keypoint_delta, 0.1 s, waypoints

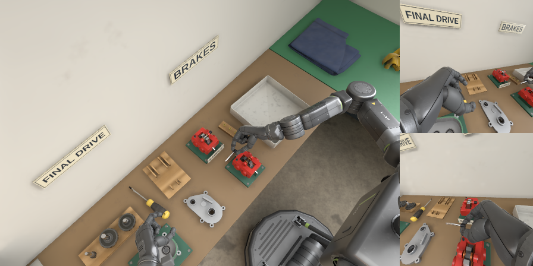R 125 955 423, -52 70 -49, -69 0 73, 1, tips 16 35 124, 16 58 126, 6 44 66, -10 41 58, -21 41 53. L -118 889 145, 44 71 55, 69 12 -71, 31, tips 15 -15 125, 15 -78 125, 7 -43 74, -10 -40 66, -21 -39 59. Base. Camera 1904, -1 89 46, 100 1 0

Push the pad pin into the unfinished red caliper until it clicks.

R577499526497503508503503502t501506498i501493498m500500500r501500500l501500500 L499500499498500504504501498t501501500i500499500m500500500r500500500l500500500 B501500500
